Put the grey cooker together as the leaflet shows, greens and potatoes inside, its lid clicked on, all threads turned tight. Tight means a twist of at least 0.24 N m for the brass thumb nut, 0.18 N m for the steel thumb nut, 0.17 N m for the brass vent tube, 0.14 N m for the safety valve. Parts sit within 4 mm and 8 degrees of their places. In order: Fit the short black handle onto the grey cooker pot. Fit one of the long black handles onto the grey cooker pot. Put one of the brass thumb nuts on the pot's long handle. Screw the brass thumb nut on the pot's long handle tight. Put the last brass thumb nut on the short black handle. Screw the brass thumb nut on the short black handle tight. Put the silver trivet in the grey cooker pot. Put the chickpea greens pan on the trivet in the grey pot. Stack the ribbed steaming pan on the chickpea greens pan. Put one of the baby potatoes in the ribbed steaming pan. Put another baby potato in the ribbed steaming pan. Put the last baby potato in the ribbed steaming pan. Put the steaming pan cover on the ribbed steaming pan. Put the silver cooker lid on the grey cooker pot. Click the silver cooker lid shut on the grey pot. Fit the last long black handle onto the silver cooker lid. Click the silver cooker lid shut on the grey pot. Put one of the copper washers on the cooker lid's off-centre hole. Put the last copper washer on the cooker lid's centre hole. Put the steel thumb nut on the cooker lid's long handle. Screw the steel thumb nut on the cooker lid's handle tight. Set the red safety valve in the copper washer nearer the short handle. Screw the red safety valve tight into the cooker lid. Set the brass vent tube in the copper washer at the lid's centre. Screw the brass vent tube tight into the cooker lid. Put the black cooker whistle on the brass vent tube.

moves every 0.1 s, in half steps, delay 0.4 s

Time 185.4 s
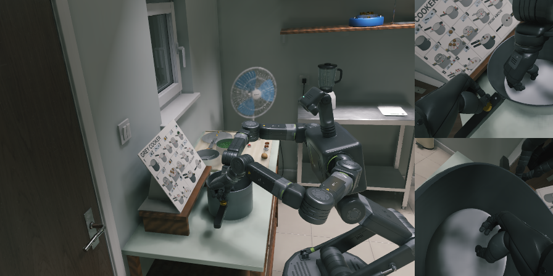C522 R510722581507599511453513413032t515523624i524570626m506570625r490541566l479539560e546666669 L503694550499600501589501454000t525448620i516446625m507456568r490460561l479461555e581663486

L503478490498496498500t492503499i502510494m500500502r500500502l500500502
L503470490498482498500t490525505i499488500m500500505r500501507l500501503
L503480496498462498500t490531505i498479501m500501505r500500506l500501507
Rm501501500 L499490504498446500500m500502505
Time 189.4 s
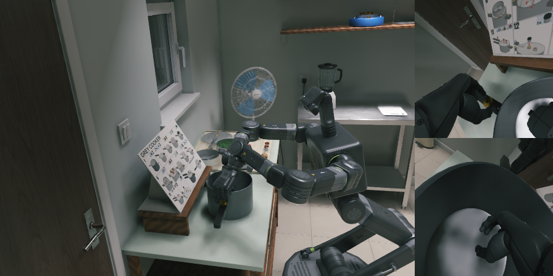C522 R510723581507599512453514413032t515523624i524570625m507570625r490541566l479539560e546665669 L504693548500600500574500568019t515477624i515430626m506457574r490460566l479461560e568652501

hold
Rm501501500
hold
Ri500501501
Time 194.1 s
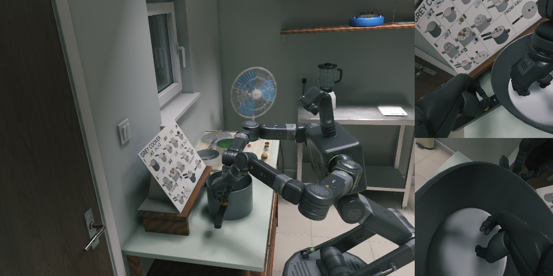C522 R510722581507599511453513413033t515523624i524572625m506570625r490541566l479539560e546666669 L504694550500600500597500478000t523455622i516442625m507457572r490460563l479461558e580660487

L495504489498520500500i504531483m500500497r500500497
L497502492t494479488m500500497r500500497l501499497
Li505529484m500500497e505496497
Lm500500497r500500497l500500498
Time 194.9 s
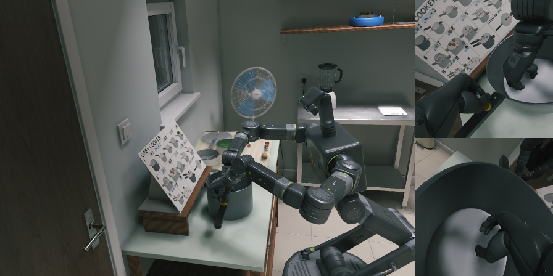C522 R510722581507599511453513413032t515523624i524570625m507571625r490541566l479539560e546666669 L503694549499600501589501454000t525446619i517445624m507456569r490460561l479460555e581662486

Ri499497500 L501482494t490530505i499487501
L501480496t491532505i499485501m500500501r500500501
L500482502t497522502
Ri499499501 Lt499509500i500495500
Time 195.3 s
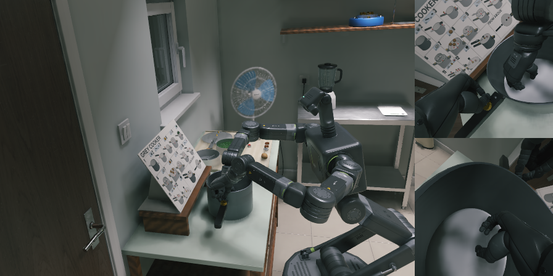C522 R510722581507599511453513413032t515523624i524570625m506571625r490541566l479539560e546666669 L503693549499600501589501454000t525447619i516442625m507457573r490460565l479461559e582662486

Rm501501501
hold
Ri500499502
hold
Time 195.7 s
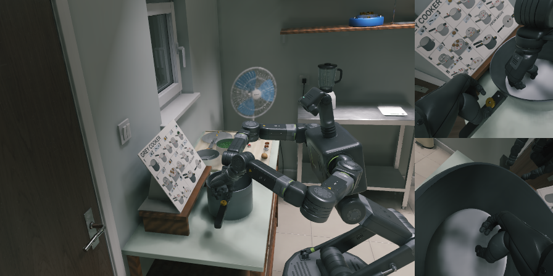C522 R510723581507599512453514413031t515523624i523569625m506570625r490541566l479539560e546666669 L504690547500600500589500454022t515478624i515427626m507457574r490460566l479461560e582660486

Ri500500501
hold
hold
L500498502
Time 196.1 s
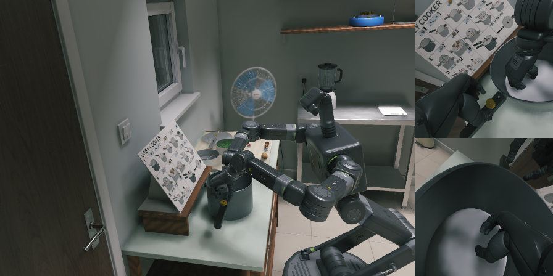C522 R510722581507599512453514413031t515523624i523569626m507570625r490541566l479539560e546666669 L504690548500600500589500454025t515481624i515426625m507457574r490460566l479461560e581660486

Ri500501500
Ri500501501
hold
Rm499501501 L500500502500496500500t500497500i500503500
L500500502500474500500t500495500i500505500
Ri500501501 L502500500500448500500t501484497i501515497m500500498r500500498l500499498
L502500500500436500500t500499500i500502500m499500500r499500500l500499500
L500502500500434500500t500502501l500500501e490478513
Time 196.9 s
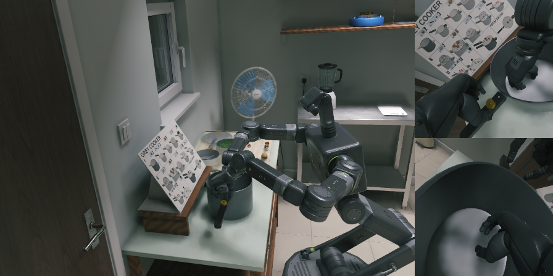C522 R510723581507599512453514413032t515523624i523570625m507570625r490541566l479539560e546666670 L504689548500600500589500454025t515481624i515426625m507457574r490460566l479461560e581660486

Ri501501501 L500502500498434500500i499494501r500500501
L502500502498436500500
L500506502500450500500
Ri500501502 L500510500500466500500
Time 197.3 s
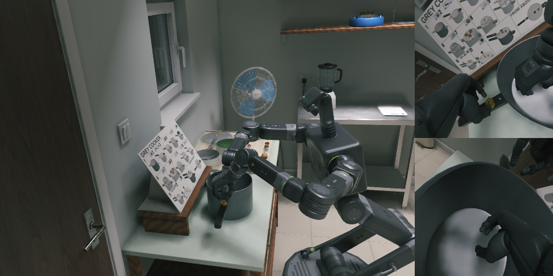C522 R510723581507599512453514413032t515523624i523570625m506570625r490541566l479539560e546666670 L504690547500600501599500488013t515473623i516434625m506457574r490460565l479460559e581658487

L500512500500482500500
Rm501501501 L500512502
Ri500502501 L499514504
Rm501501500 L499512504
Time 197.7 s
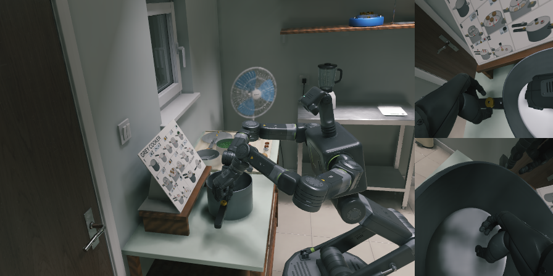C522 R510723581507599512453514413032t515523624i524570625m506570625r490541566l479539560e546665669 L504691547500600500596500527019t515477625i515430625m506457574r490460566l479461560e576655492

L500506502
hold
hold
Ri500502501
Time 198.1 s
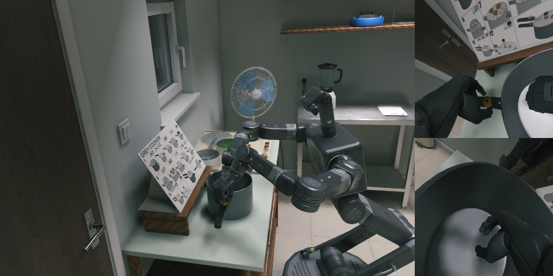C522 R510722581507599512453514413032t515523624i524570626m507570626r490541566l479539560e546665669 L504693547499600500595500533019t515477625i515430625m506457574r490460566l479461560e575655492

Rm500501500
Ri499503501
Rm499501501
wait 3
Ri500503502 L500502502t500494500i500504500
Lt500493500
L500502502t500494500i500504500
Rm500502501 Lt500495500i500504500
Ri501503502 Lt500500499i500504500
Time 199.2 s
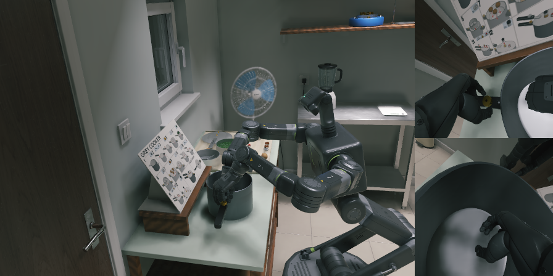C522 R510723581507599512453514413032t515523624i523570625m506570625r490541566l479539560e546666669 L504694547499600500595500532019t515477625i515430625m506457574r490460566l479461560e575656492

Rm501502501 Lt500493498i500505499l500500499
Lt502480493i503517494m500500498r500500498l500500498
Lt504468487i505528487m501500497r500500497l501500497
Rm500501500 Lt505465485i506531485m501500497r500500497
Lm500500497r500500497l501499497
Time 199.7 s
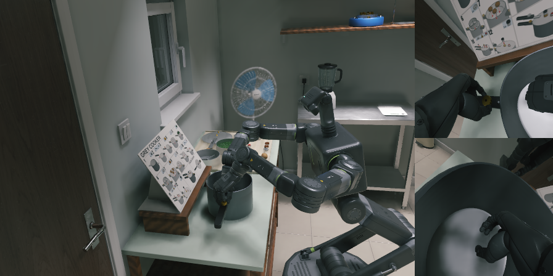C522 R510722581507599512453514413032t515523624i524570626m506570626r490541566l479539560e546665669 L505694547499600500595500532011t515471625i515435626m506457574r490460566l479461560e575656492

Ri500504501 L500498502498506500500i506530486m500500497r500500497
L500498502498512500500m500500497r500500497l500500498
L498500502500516500500m500500497r500500497l500500498
Ri500504501 L498500502500518500500
L498498502500520500500m500500497r500499497l500499498e512500489
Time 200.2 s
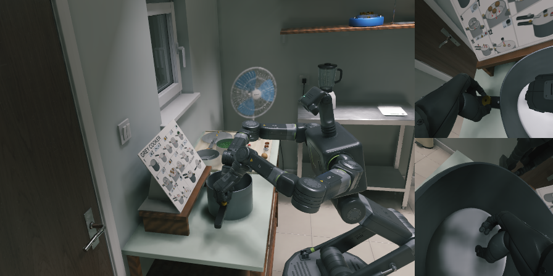C522 R510722581507599512453514413032t515523624i524570626m507571626r490541566l479539560e546665670 L505694547500600500595500532008t514469624i515437625m506457570r490460562l479460556e575656492

L498498502500520500500
L498500502500520500500t502466485m500500497l500499498
L497500504500518500500m500499498r499499499
Rm500500501 L497498504500512500500
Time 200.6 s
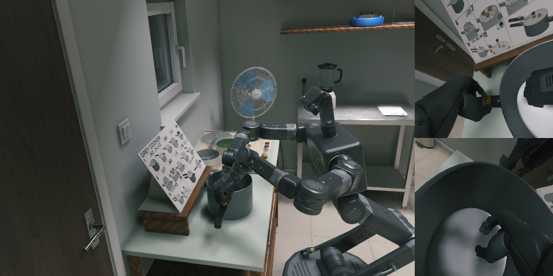C522 R510722581507599512453514413033t515523624i524570625m506571625r490541566l479539560e546665670 L505694547500600500598500521008t516469624i515437625m507457567r490460559l479460554e577657491

hold
Lt499466485m500499499r500499499l500499499
hold
hold
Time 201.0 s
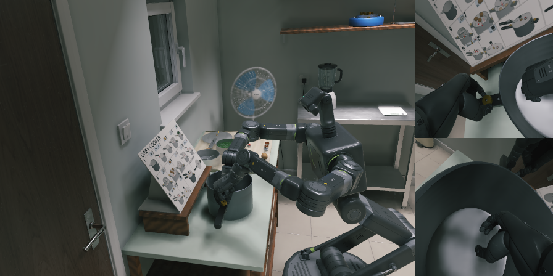C522 R510722581507599512453514413032t515523624i524570625m506571625r490541566l479539560e546666670 L505694547500600500600500508008t518469624i515437625m507456564r490459557l478459551e579657489

L497500504500508500500
L497500504500514500500
L497500504500516500500t498466485r500499500
L497500504500516500500
L497500506500518500500
Ri500505501 L497498506500518500500t496467485i506531486
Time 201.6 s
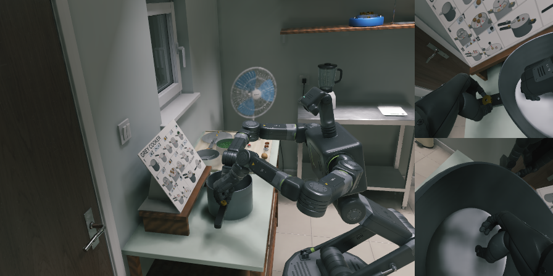C522 R510722581507599512453514413032t515523624i524570625m506571625r490541566l479539560e546666670 L505694547500600500600500505009t519469624i515437625m507455563r490458556l478458551e579658488

hold
hold
Ri500505502 Lt494467485i506531485
hold
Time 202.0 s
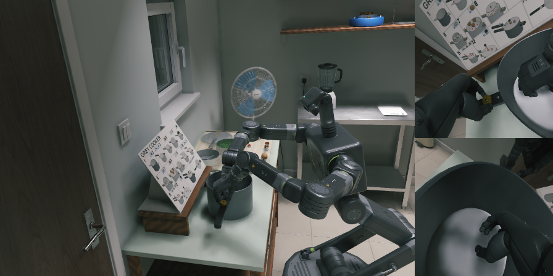C522 R510722581507599512453514413032t515523624i524570625m506570625r490541566l479539560e546666670 L504694547500600500600500494009t520469624i515437625m507455563r490457556l478458551e580659487

hold
L497500504500508500500
L495500503500512500500
Ri501504502 L495500503500510500500t493467485i506532485
hold
Rm500501500 L497500504
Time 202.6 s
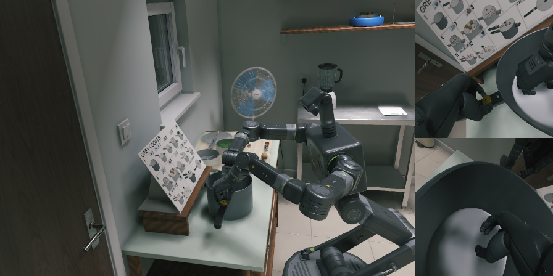C522 R510722581507599512453514413032t515523624i524570625m506570625r490541566l479539560e546666670 L504694547500600500600500490009t520469624i515436625m507455562r490457556l478458551e581659487

hold
Lt492467484i506532484
Lt495482494i503517494
Rm500499500 Lt501500500i500501500
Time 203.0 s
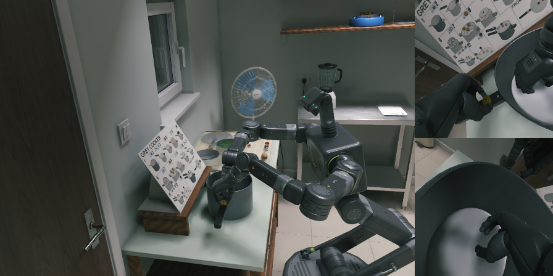C522 R510722581507599512453514413032t515523624i524570625m506570626r490541566l479539560e546666670 L504694547500600500599500485009t520469624i515437625m507455562r490457556l478458551e581660487

Lt500501500i500499500
L497500504t500501500i500498500
L497500504500502500500t499501500i500498500
Lt499501500i500498500
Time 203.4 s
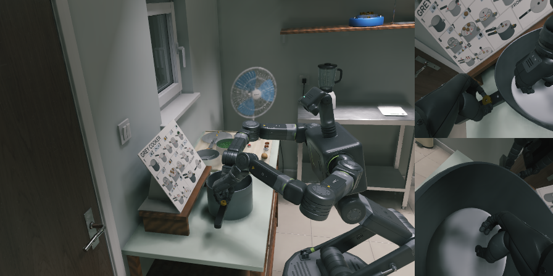C522 R510722581507599512453514413032t515523624i524570626m506571625r490541566l479539560e546666670 L504694547500600500599500485009t519470624i515436625m507455562r490457556l478458551e581660486

Lt498509499i500492500m500501504r500502503l500501503
Ri500505502 Lt496509499i500494500m500502507r500503504
Lm500501508r500502507l501502506
Ri500505501 Lt497501500i500499500m500500506l500501503
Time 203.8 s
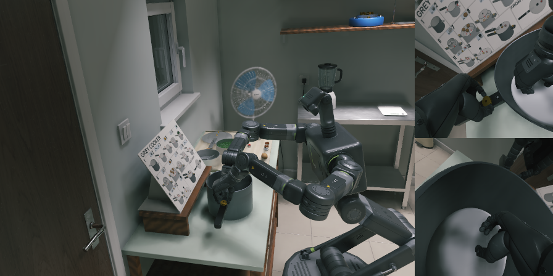C522 R510722581507599512453514413032t515523624i524570626m506570625r490541566l479539560e546666670 L504694547500600500599500484014t520473625i515434625m507455562r490457556l478458551e581660487

R504532517i500505501 Lm499500505r500500504l501502503
R504518517 Lr500500502l501501503
R504496515 Lm500500502r500500502
R502468512 Lr500500502
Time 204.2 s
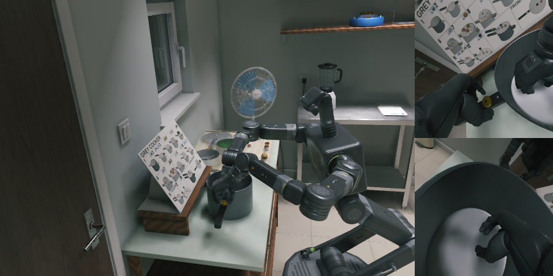C522 R510722581507599512453514413032t515523624i524570626m506570625r490541566l479539560e546666670 L504694547500600500599500484025t516481624i515428625m507457570r490460562l478460555e581660487

R503448508i499500500 Ll500500501
R504444503i500497499
R506466501i500496499e503478492 L506498501
R502486500
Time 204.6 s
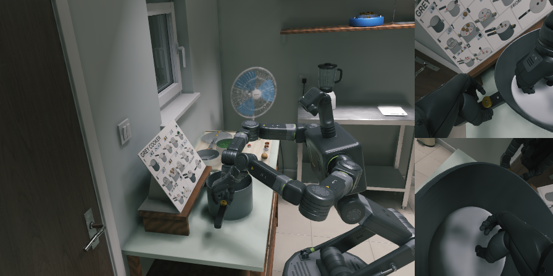C522 R510722583509598515453517413034t515523624i524575627m506570625r490541566l479539560e546665670 L503695547500600500599500484024t515480624i515427625m506457574r490460565l479461559e581660487

Ri500498500
hold
hold
hold
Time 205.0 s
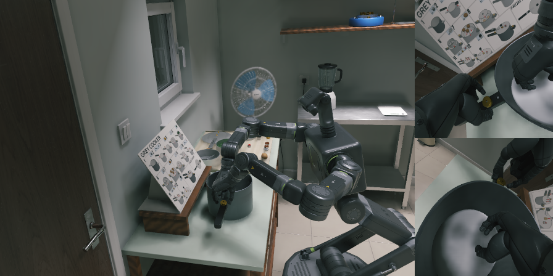C522 R511713583509598517453519414033t515523624i524572626m506570625r490541566l479539560e546660669 L504694547500600500599500484024t515480624i515427625m507457574r490460566l479461559e581659486

hold
L504498503
hold
L504498501
hold
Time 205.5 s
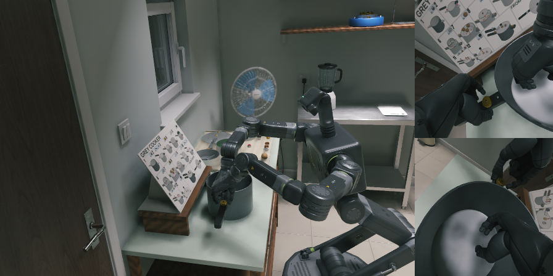C522 R510712583509598517453519414032t515523624i524570626m506570625r490541566l479539560e547659669 L504694547500600500599500484024t515480624i515427625m507457574r490460566l479461559e581659486

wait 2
Rt500499501i500502500
Rt500492502i499510502m499491494
Rt500480502i497523501m499478478
Rt500474500i494525499m500475459
Rt500474497i493520497m499484461
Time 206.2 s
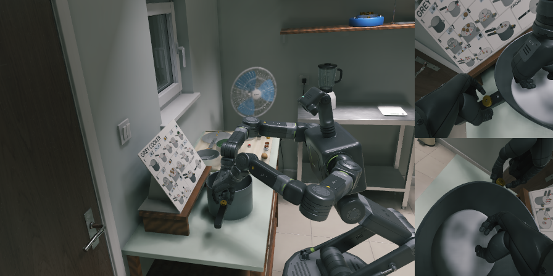C522 R510713583509598517453519414032t515523624i524570626m506570625r490541566l479539560e547659669 L504694547500600500599500484024t515480624i515427625m507457574r490460566l479461559e582659486

Rt500483497i494514497m501496474
Rm501499491
Ri499504499m501501496
hold
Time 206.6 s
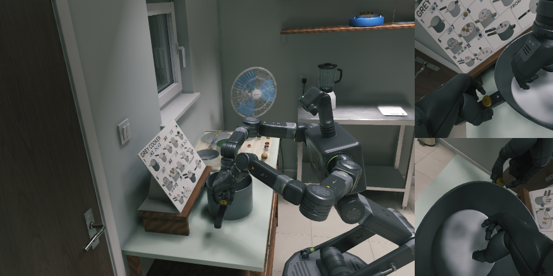C522 R510713583509598517453519414050t515505626i521591627m505548601r490541566l479539560e547659669 L504694547500600500599500484024t515480624i515427625m507457574r490460566l479461559e582659486

hold
Rm500500499 L504484503
L512468500500496500500
L536456491500490500500
R504494503 L561454480500482500500e537480477
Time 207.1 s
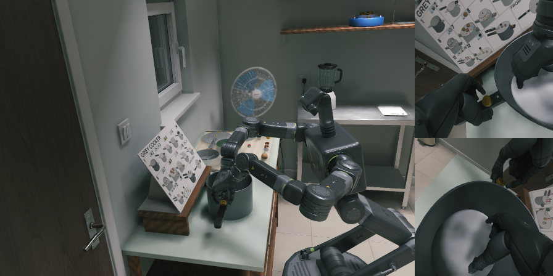C522 R510713583509598517453519414072t515488623i515606624m506544575r490541566l479539560e547659669 L504694547500600500599500484024t515480624i515427625m507457574r490460566l479461559e582659486

R504480503 L582454473500476500500
R504458503 L591458470500472500500
R501430504 L587462471500474500500
R503408510500502500500 L578466474500476498500
